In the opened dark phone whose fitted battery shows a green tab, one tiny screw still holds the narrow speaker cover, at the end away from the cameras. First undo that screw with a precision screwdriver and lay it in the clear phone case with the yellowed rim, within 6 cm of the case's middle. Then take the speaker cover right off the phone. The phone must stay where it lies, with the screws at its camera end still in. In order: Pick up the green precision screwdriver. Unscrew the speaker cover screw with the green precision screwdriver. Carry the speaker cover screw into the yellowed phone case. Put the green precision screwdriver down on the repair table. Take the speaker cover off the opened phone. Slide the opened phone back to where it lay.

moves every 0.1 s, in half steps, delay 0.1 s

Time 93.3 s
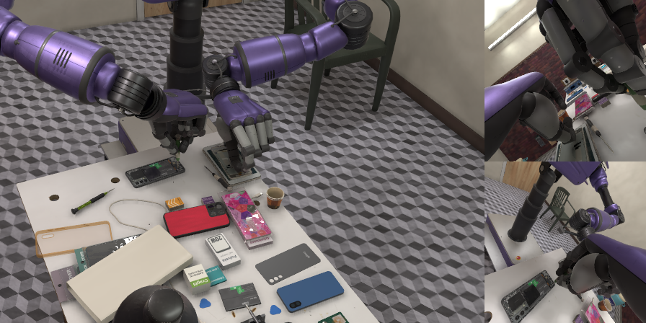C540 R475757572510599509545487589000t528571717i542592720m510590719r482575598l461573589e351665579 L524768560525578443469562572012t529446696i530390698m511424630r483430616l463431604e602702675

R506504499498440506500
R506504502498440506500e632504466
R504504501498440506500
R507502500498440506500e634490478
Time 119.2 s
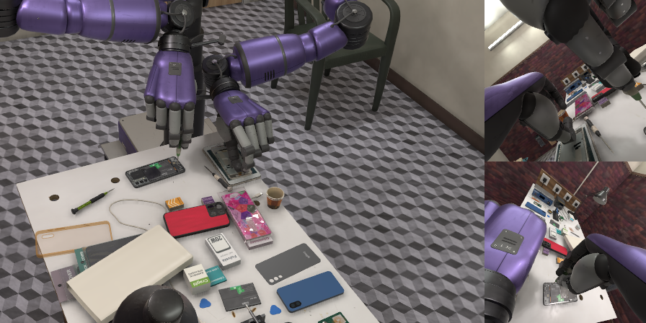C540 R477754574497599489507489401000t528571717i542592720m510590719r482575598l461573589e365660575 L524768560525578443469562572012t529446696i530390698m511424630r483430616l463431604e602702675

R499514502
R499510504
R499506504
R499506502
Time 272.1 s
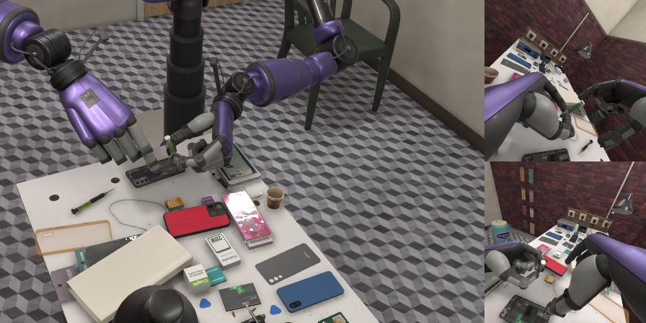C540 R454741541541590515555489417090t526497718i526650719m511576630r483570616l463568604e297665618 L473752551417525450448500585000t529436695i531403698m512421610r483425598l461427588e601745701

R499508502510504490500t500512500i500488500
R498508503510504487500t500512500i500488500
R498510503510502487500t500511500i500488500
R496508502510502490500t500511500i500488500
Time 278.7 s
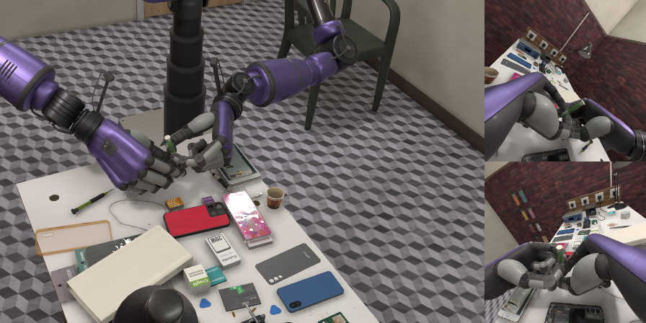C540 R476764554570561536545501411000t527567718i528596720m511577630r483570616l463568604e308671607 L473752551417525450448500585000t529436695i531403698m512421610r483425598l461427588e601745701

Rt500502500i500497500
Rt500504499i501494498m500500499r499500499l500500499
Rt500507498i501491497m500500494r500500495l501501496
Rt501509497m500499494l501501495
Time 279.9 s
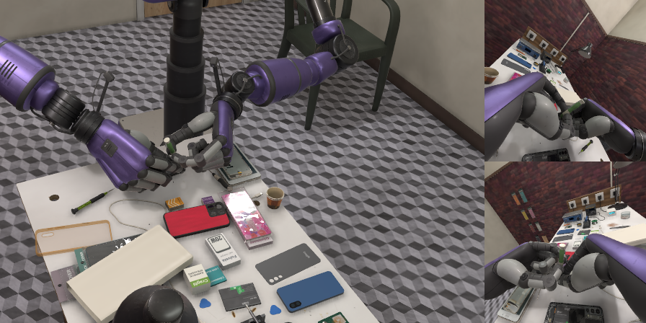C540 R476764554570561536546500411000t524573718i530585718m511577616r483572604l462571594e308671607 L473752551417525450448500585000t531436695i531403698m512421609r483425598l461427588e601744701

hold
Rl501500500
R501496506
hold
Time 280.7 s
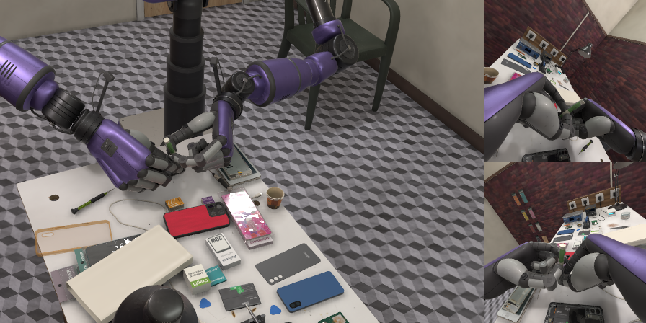C540 R476764554571561536546500411000t524573718i530586719m511577617r483572604l463571594e308671607 L473752551417525450448500585000t531436695i531403698m512421609r483425598l461427588e601744701

R502508504 Lt499491498i503513493
R499512504
R494514501t502505498i500498499
R491512498t505510498i501493498m500500499r500501499
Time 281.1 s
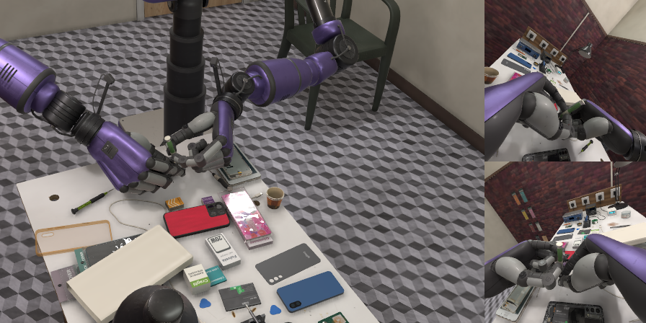C540 R476766554570561536546500411000t521570718i529589720m511577617r483572604l463571594e308674607 L473752551417525450448500585000t529437695i532404698m512421610r483425598l461427588e601744701

R484506495t505503499i500502500m500499500r500501500
R477502490m500499505r500499505l501498504
R477498490m500499509r500499508l501498507
R482496494m500500509r500499508l501498507
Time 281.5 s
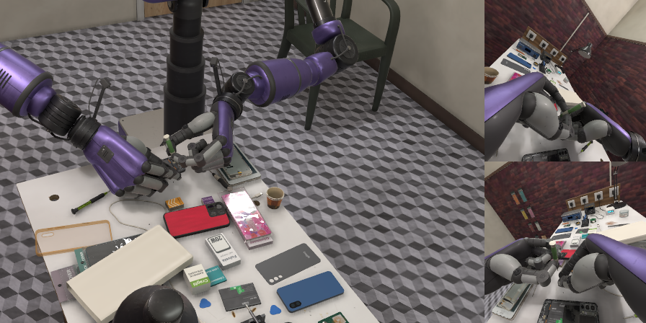C540 R473768552570561536546500411000t522568718i530588719m511576618r483572605l463571595e306676609 L473752551417525450448500585000t528437695i532404698m512421610r483425598l461427588e601745701

Rm500500507r500499506l500499505
R497496500i499504501
Rt504504499m500500503l500500502
Ri500505501r499500501
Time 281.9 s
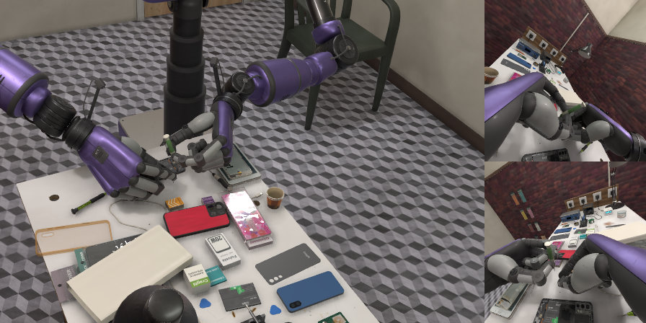C540 R471768551571561536546500411000t522568718i530588719m511576628r483570614l462568603e305677611 L473752551417525450448500585000t528437695i532404698m512421610r483425598l461427588e601745701

hold
Rt504503499r500500501
hold
R499500502
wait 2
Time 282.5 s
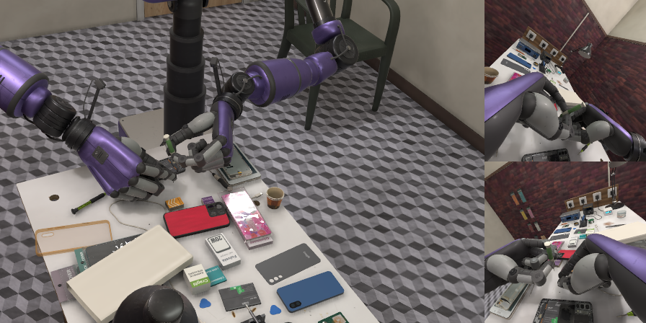C540 R471768551570561536546500411000t522567718i530588719m511576630r483570615l462568604e305677611 L473752551417525450448500585000t528437695i532404698m512421610r483425598l461427588e601745701

Rt503504499m500500499r500500499
Lt502490497i501512494
hold
hold
Rt503503499i500506501l501500499
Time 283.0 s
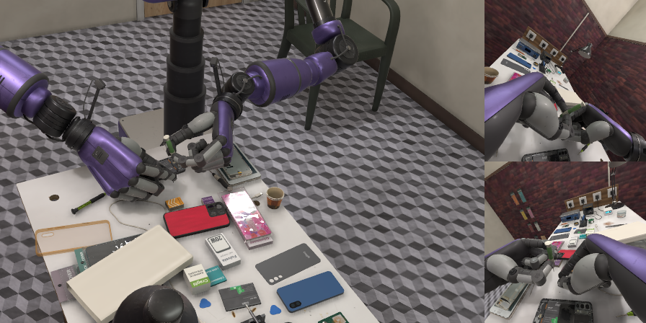C540 R471768551571561536546500411000t522567718i530588719m511576629r483570615l462568604e305677611 L473752551417525450448500585000t528437695i531404698m512421610r483425598l461427588e601745701

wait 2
Rt503504499i499506501m500500499r500501499
Rm500500498l500500499
Rr500500498
Ri500506501l500500499
Rt503503499i500506501m500500499
hold
Rl501500499
Rt502504499i499506501m500500499r499501499
Rm500500498r499501498l501501498
Rm500500498r500501498l500501498
Ri500506501m500500498
Ri500507501r500500499
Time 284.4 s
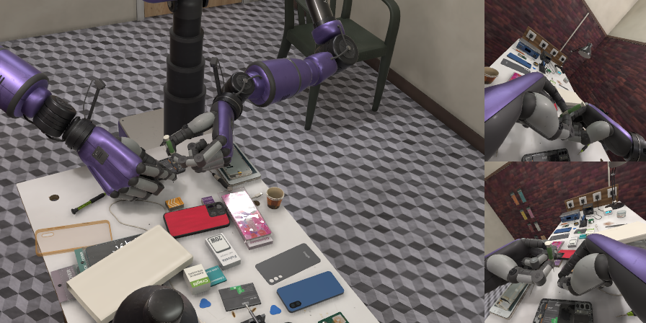C540 R471768551571561536546500411000t523567718i531587719m511576624r483571610l462570599e305677611 L473752551417525450448500585000t528437695i531404698m512421610r483425598l461427588e601745701

Rt502503499i500507501
Ri499507501
Ri499507501m500500499
Rt502504498i499506500r500501499l501500499
Rm500500498r500501498l501500498 Lt503490497i502511494
Ri500503499
R499498502499500502500m500500498r500501498
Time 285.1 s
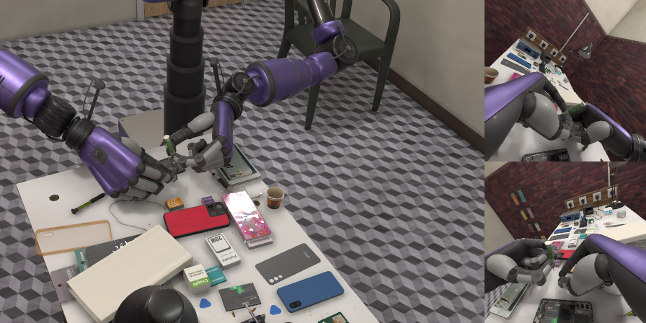C540 R471768551571561536546500411000t524570716i531593719m511576622r483571609l463570598e305677611 L473752551417525450448500585000t529437695i531404698m512421610r483425598l461427588e601745701

R496496499498502506500t502504499i501496499m500500498r499501498l500501498
R491494498497502508500t501491501i499506501m500500509r500499508l500499507
R491490498496502509500t501493500i499504500m500500507r500499506l501499505
R491490498497502510500t501495501i499503500m500500501r500500501l501500501e520474477
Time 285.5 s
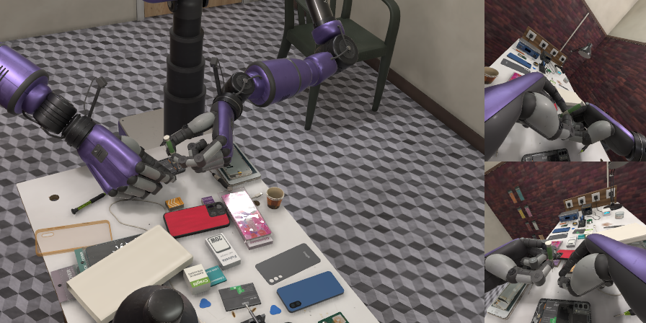C540 R470768551569564534544500410000t525567716i530596720m511576626r483571612l462569601e305674610 L473752551417525450448500585000t529437695i531404698m512421610r483425598l461427588e601745701

R491490498496502512500t501504499i500495498m500500495r500500495l501501496e522478477
R488492499496502512500t502507499i501492498m500500494r500500495l501501496e522476477
R490490500494502511500t501507499m500500494r500501495l501501496e522476477
R491492498495502514500i500496499m500500495r499501495l501501496
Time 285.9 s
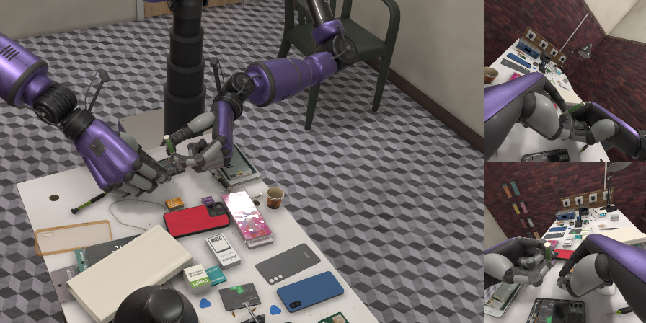C540 R467767549565570531542501409000t526568715i531592718m511576621r483571608l463570598e305667610 L473752551417525450448500586000t529437695i531404698m512421610r483425598l461427588e601744701

R491492498495502514500t500500501i499500500m500500495r499501495l500501496
R488490499494504515500t500497501i499503501m500500495r499501495l500501496
R480484493490506523500m500501498r500502498l500500499
R474482488490506527500t500499500i500501500m500501502r500501501l501499501
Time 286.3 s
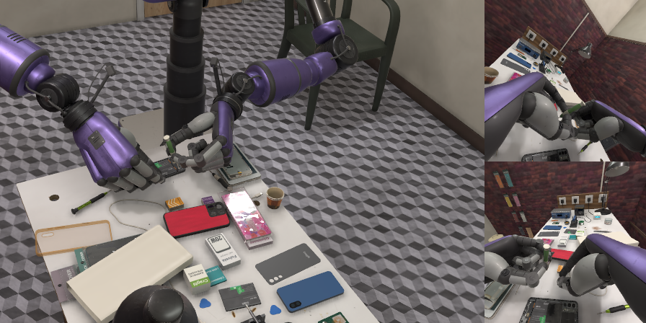C540 R463765547557578525538501408000t526567716i530593719m511576615r482572602l462572593e303666611 L473752551417525450448500586000t529437695i531404698m512421610r483425598l461427588e601745701

R477482488488506526500t500504499i500496499m500501502
R480488493490504523500t501506498i500495498m500501498r500501498l500501499
R484490495494502518500m500501495r500501496l500501497
R488494496496502512500t501502500i500499500m500501495r500501495l500501496
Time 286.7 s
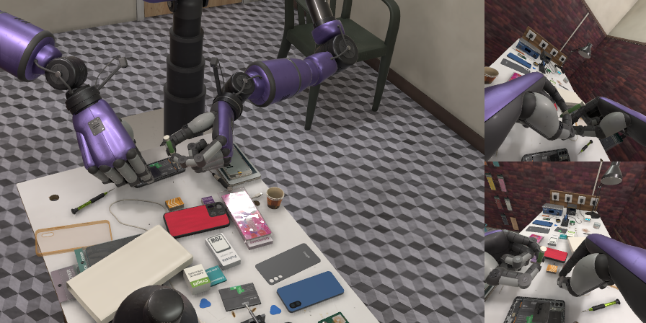C540 R456762542542590514532500405000t526569716i529591718m511578614r483574601l462572592e303664612 L473752551417525450448500586000t529437695i531404698m512421610r483425598l461427588e601745701

R496498502498500506500t500498501i499503501m500500498r500501498l500501498
R499500504m500499502r500500502l500500502
Rm500499505r500499504l501499504
Rt500503499i500498499m500499505r500499505l501498504
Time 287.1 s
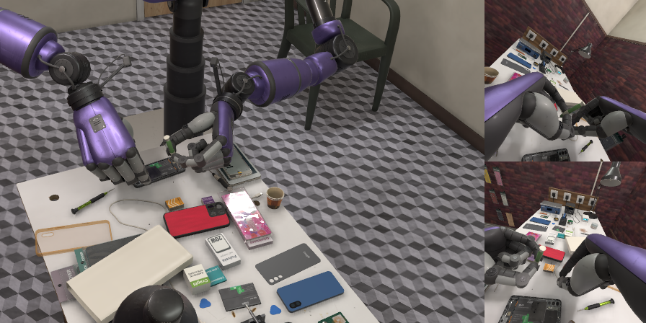C540 R456762542540591513532500405000t526567717i529594719m512578613r483574601l461572592e303664611 L473752551417525450448500585000t529437695i531404698m512421610r483425598l461427588e601745701

Rt501506498i501495498m500500501r500500501l501500500 L505496506
Rm500501497r500502497l500501497 L516492515
Rt500502500i500498500m500500495r500501495l500501496 L532490524
Rt500498501i500502501m500500496r500501497l500501498 L543486532500502500500
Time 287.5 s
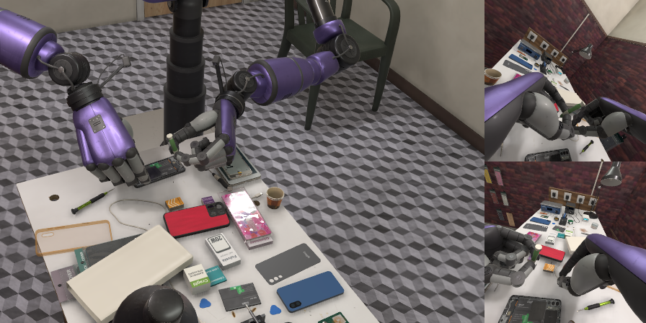C540 R455762542540591514532500405000t526569716i529592718m512578614r483574601l461572591e303664611 L477751554418526449448500585000t529437695i531404698m512421610r483425598l461427588e605745704

Rm500499501r500500501l501500502 L553484537e558482526
Rm500499504r500499504l501499504 L554482538e561478528
Rt501502499i500498499m500499505r500499504 L551484535e556480529
Rt501506498i501495498m500500501r500500501l500499500 L543486532e548484526
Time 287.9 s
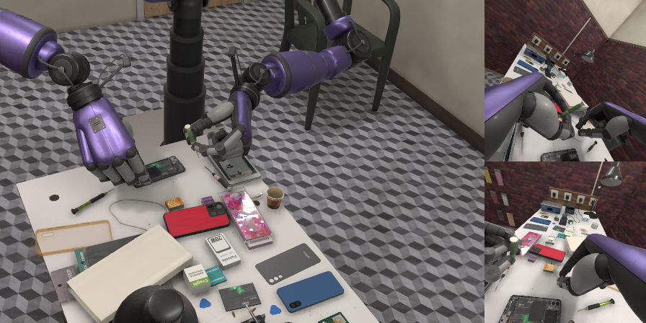C540 R456762542540591514532500405000t526568717i529594719m512577615r483573603l462571593e303664611 L488748561418526449448500585000t529437695i531404698m512421610r483425598l461427588e614743709

Rm500501497r500501497l500501497 L537488527e539486521
Rt500502500i500498500m500500495r500501495l500501496 L529490522e531486516
Rt500498501i499502501m500501497r500501497l500501498 L519492514e520488510
Ri499502501m500500501r500500501l501500502 L507496508e509492502
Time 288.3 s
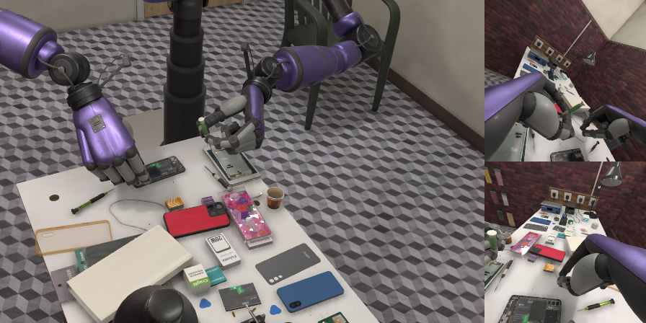C540 R456762542540591514532500405000t526569716i529592719m512577613r483574600l461572591e303664611 L495746566418526450448500585000t529437695i531404698m512421609r483425598l461427588e623740715

Rm499500504r500499504l501499504 Le502496497
Rt500503499i500498499m499499505r500498504l501499504
Rt500503501i500499501m499499516r500497514l500497512
Rt500502501i500500501m500499514
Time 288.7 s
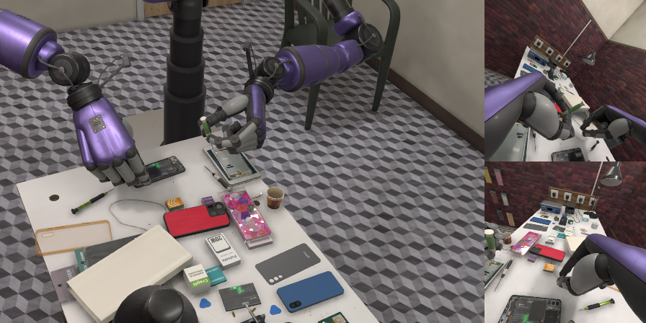C540 R455762542540591514532500405000t526569717i529593719m511577618r484572604l462571595e303664611 L496746567417525450449500586000t529437695i531404698m512421610r483425598l461427588e624740716

R494498495t500503501l501498507
R482502484500502500500t500502499i500499499m500500502r499500502l501500501
R468504469500504500500t500505498i501495498m500500497r499500497l501500498
R456506455499506502500t500505498i501494498m500499494r499500495l501501495
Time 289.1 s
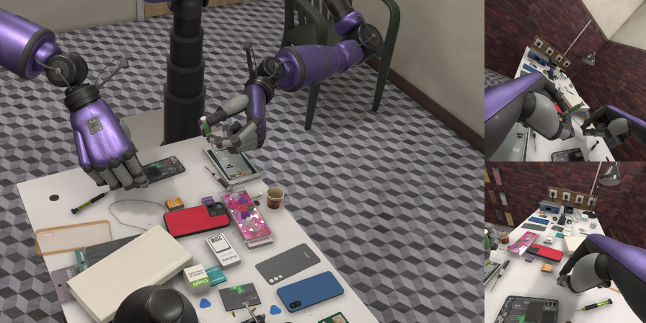C540 R453763540540591513532500405000t526571718i529594720m511576630r483571616l462568604e303664612 L496746567417525450449500586000t529437695i531404698m512421610r483425598l461427588e624740716

R451506449500508503500t500503499i500497499r500500495
R448508446500508503500i500497500m500500494r500500495l501501496e515496484
R447508448498508503500m500500495r500501495l501501496e514494485
R445506447496510502500m500501496e514496485
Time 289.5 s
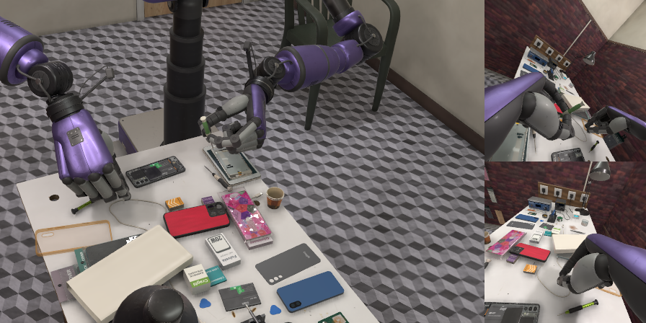C540 R441765526539592511526501404000t526571717i529593720m511576621r483571608l463570598e301664614 L496746567417525450448500586000t529437695i531404698m512421610r483425598l461427588e624740716

R447506448498510503500r499502498
R448506446498510503500t500503499
R448508446498508503500
R448508446498508503500i500498499
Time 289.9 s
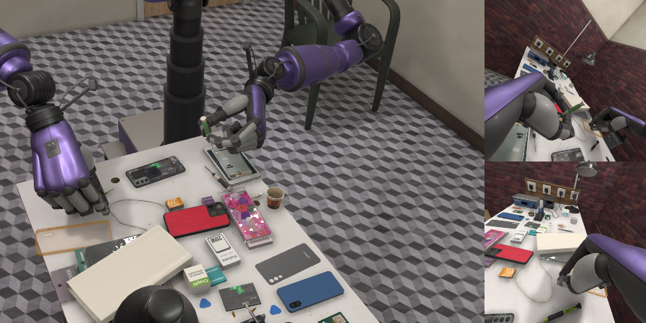C540 R429767514538592509521501402000t526570717i529593720m511576619r482572606l463570596e300664615 L496746567417525450448500586000t529437695i531404698m512421610r483425598l461427588e624740716

R453510450496508502500
R459516457496508502500l501500500
R468520466r500500499l500500499
R479522474l500500499
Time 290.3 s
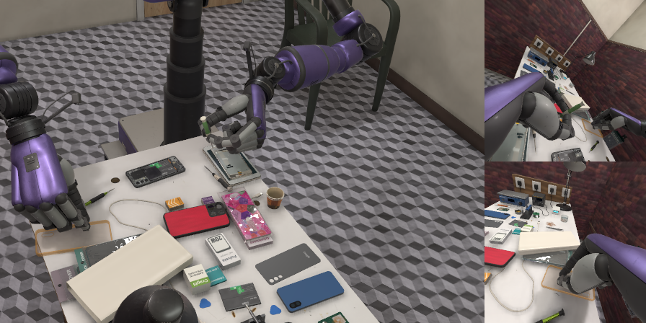C540 R421771503538592507517501401000t526570717i529593720m511576619r482572606l463570596e301665614 L496746567417525450448500586000t529437695i531404698m512421610r483425598l461427588e624740716

R486518485l501500500
Rl501500500
hold
R500496503
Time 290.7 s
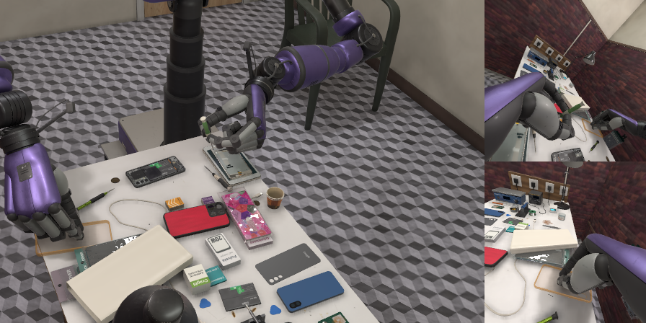C540 R419774501538592507516501401000t526570717i529593720m511576619r483572606l462570596e301665613 L496746567417525450449500586000t529437695i531404698m512421610r483425598l461427588e624740716

hold
hold
R499504504
R499506504
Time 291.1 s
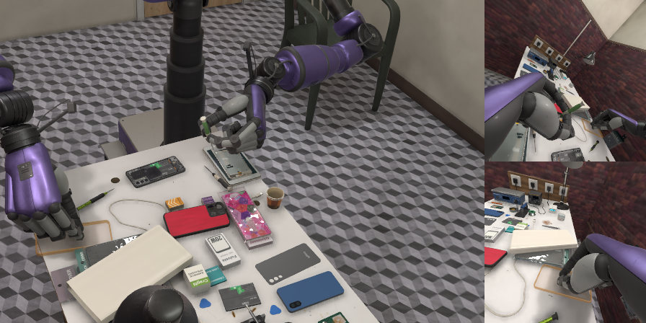C540 R419774501537593506516500401000t526570717i529593720m511576619r483572606l462570596e301665613 L496746567417525450449500586000t529437695i531404698m512421610r483425598l461427588e624740716

R499508502t500502499
R499508502r501500500e528496469
hold
Rt500504499i501497499r500500501l500500501
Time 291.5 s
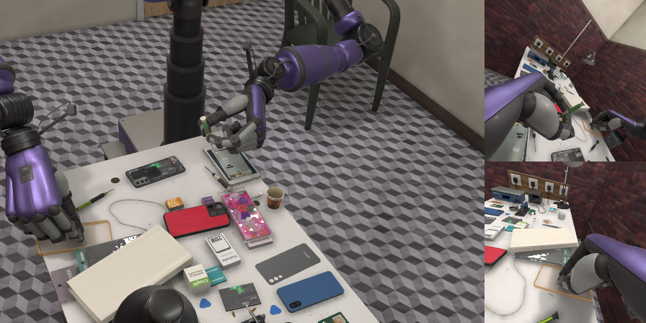C540 R419775501537593506516500401000t526570717i529593720m511576619r483572606l462570596e302665613 L496746567417525450449500586000t529437695i531404698m512421610r483425598l461427588e624740716

Rt500503499i500499499
Rt500505499i501496499r499501500
Rt500506498i501494498m500500498r500501498l501500499
Rt500501499i500499499m500500501r500500501l501500501
Rt500492500i499509500m500499506r500498505l500500503
Rt499487501i498516501m500500509r500497506l500499503 Lt503489496
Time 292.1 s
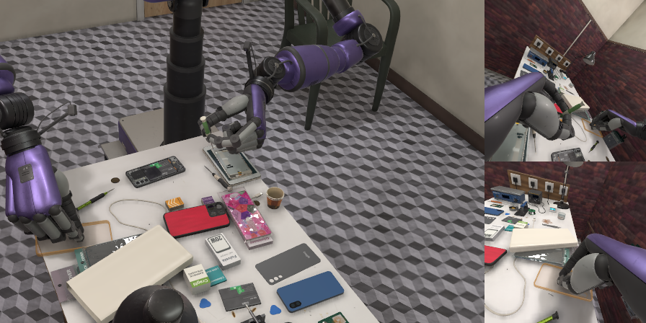C540 R419776501537593506516500401000t526571717i529593719m511576619r483572606l462570596e302665613 L496746567417525450449500586000t529437695i531404698m512421610r483425598l461427588e624740716

Rt500486501m500500509r500497506l500500503
Rt499489501i499509501m500500504r500500504l501500503
Rt500493501m500500502r499501503l501500503
Rr499501502
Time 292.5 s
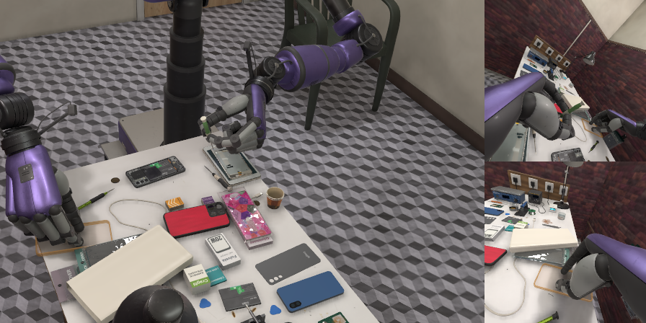C540 R419775501537593506516500401009t526557717i527607720m511576630r483569614l462570601e302665613 L496746567417525450449500586000t530437695i531404698m512421610r483425598l461427588e624740716

Ri499502500l501499502
Rt499499501
Rt500499500i500499499l501499502
Rt500504499i501495499m500500498r500501498l501499500
Rt500507498i501492498m500499494r500500495l501500496
Rt500509498i501492498r500500495
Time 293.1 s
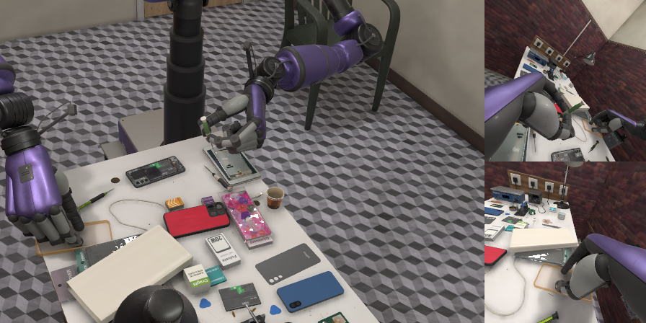C540 R419775501537593506516500401007t527557717i528605719m511577629r482570615l463568603e302665613 L496746567417525450449500586000t530437695i531404698m512421610r483425598l461427588e624740716

Rm500500494r500500495l501501496
Ri500498499m500500494r500501495l501501496
Rt499493502i498508502m500500504r500500504l500499503
Rm499500504r500500504l501498505
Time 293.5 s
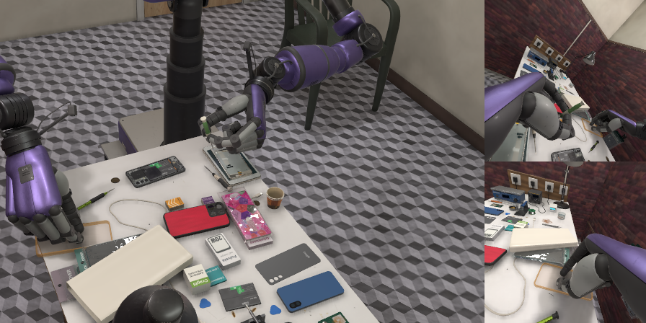C540 R419776501537593506516500401000t527565716i529598717m511576621r483570608l463570597e302665613 L496746567417525450449500586000t530437695i531404698m512421610r483425598l461427588e624740716

Rt499493502i499507502m499502506l501498505
Rt499495502m499500504r500501503l500500503
R499492504
R498482503t499496501
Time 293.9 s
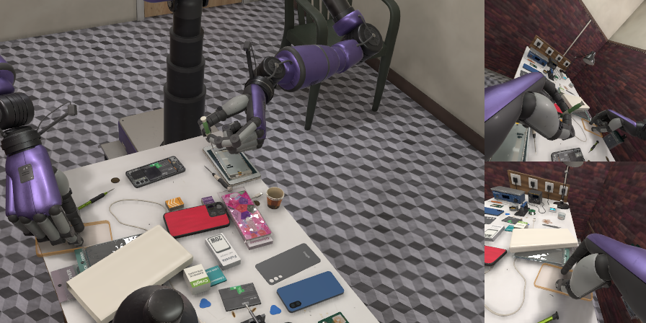C540 R419775501537593506516500401007t526558718i528606719m511577629r483570615l463568604e302665613 L496746567417525450449500586000t530437695i531404698m512421610r483425598l461427588e624740716

R492472491t500499500i501500500
R484468481t500502499
R475474476m499500500
R471480476
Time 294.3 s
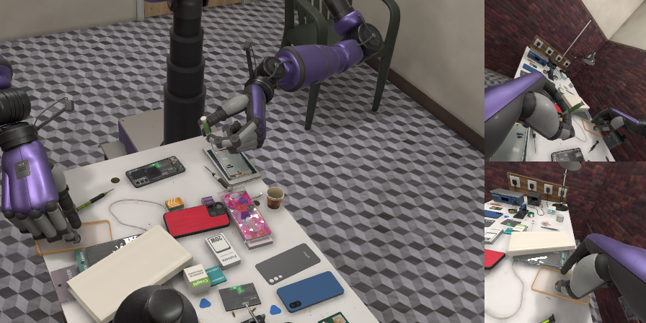C540 R417771499537593506516500401009t526556718i529606719m510576630r483570615l462568604e301664614 L496746567417525450449500586000t530437695i531404698m512421610r483425598l461427588e624740716

R474488478
R482494484
R490498493
hold
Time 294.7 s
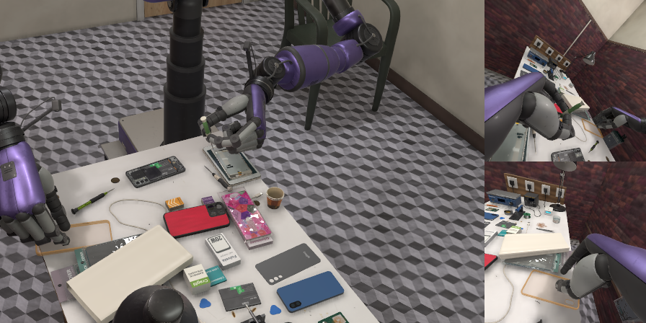C540 R412768494537593507516500401007t526558718i529606719m510576630r483570615l462568604e301664614 L496746567417525450448500586000t530437695i531404698m512421610r483425598l461427588e624740716

Rm499500500
R499498502i500501500
R497496500m499500500
R500486497i501501500m499500500
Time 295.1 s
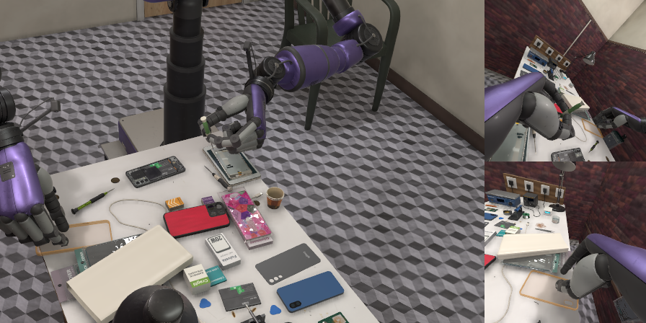C540 R412768493537593506516500401007t526558718i529606719m509576630r483570615l462568604e301664614 L496746567417525450449500586000t530437695i531404698m512421610r483425598l461427588e624740716

R502470491m498500500
R504452485i501501500m499500500
R504440481i501501501
R506436479i501501501e531482466
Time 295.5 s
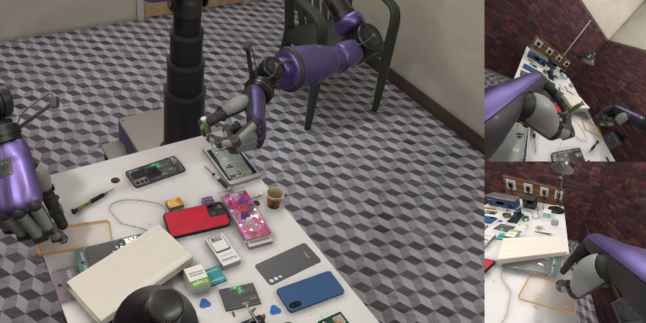C540 R412761490537593506516500401007t526558718i531605719m508577631r483570615l462568604e301663613 L496746567417525450449500586000t530437695i531404698m512421610r483425598l461427588e624740716

R504440481i501501500m499499500e532482464
R504452485e530486467
R502468491e530492470
R501482496m499500499e526494472
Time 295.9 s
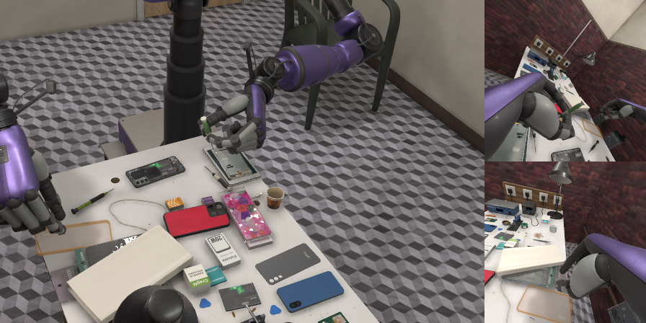C540 R413750486537593506516500401007t526558718i532605719m507576631r483570615l462568604e303661612 L496746567417525450449500586000t530437695i531404698m512421610r483425598l461427588e624740716

Ri500501501e525496474
Ri501501501
hold
R502498507i501501500m499500500 L500496503
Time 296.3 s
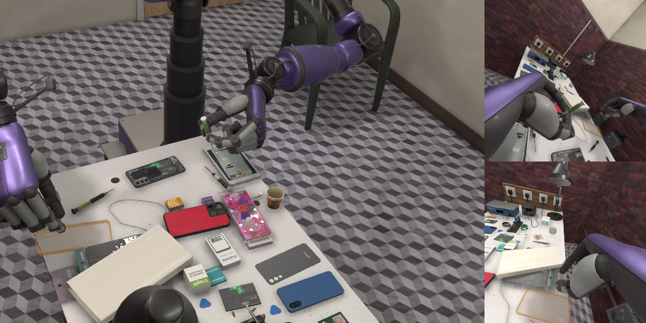C540 R413748485537593506516500401007t526558718i533606720m507576630r483570615l462568604e303660612 L496746567417525450449500586000t530437695i531404698m512421610r483425598l461427588e624740716

R517498520500498500500 L500490503
R534498535500496500500 L499480502
R552500554500494497500m499500500 L498470503
R567500567500490497500i500501500 L500466503e510474483
